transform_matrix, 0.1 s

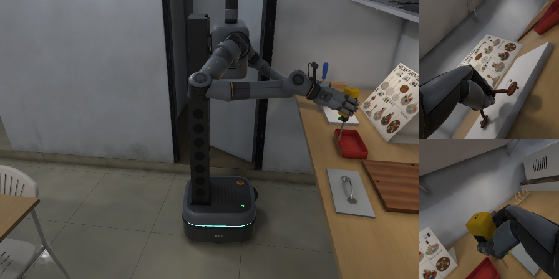R 474 -508 264, 78 41 -48, 47 -88 2, 36, tips 22 19 124, 26 71 125, 6 71 124, -15 69 121. L 618 55 59, 58 -12 -81, -64 55 -54, 0, tips 16 -39 124, 24 -51 125, 6 -52 124, -13 -41 61. Base. Camera -16 -1587 702, -2 88 -48, 100 2 -1
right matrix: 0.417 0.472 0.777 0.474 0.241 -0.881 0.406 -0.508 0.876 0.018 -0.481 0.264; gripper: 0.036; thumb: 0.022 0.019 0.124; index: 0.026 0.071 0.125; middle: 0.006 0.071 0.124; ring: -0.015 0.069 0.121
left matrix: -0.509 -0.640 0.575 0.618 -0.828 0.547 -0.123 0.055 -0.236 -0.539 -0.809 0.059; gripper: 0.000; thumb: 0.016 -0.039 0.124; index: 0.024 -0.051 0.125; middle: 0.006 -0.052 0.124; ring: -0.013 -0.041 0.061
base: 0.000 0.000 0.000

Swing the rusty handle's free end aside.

right matrix: 0.417 0.472 0.777 0.473 0.242 -0.881 0.406 -0.508 0.876 0.018 -0.481 0.265; gripper: 0.021; thumb: 0.025 0.049 0.116; index: 0.025 0.054 0.120; middle: 0.006 0.062 0.121; ring: -0.015 0.066 0.120
left matrix: -0.493 -0.625 0.606 0.618 -0.829 0.548 -0.109 0.055 -0.264 -0.556 -0.788 0.056; thumb: 0.018 -0.045 0.122; index: 0.024 -0.048 0.124; middle: 0.006 -0.051 0.124; ring: -0.013 -0.041 0.062
